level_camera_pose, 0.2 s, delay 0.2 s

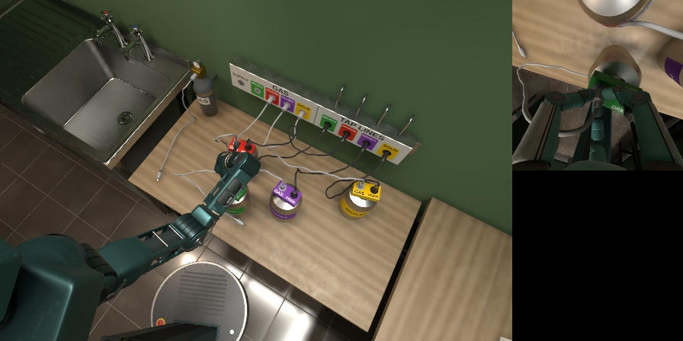R -137 1056 433, -18 98 -4, 68 10 -72, 11, tips 0 -12 150, 14 8 149, -11 7 150. Base. Camera 1293, -2 91 41, 100 2 0
R466764358482598496568510428011t500500500i500500500m500500500 B500500500

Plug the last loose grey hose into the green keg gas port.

R466769359482598495568509428044t500536470i457475454m543475451
